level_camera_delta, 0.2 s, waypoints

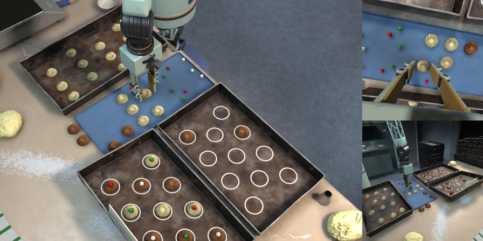R -123 1212 916, 0 100 0, -74 0 -67, 53. Base. Camera 2111, 1 84 54, 100 -1 0

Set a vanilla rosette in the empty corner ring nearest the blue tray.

R500500500500500500481 B500500500
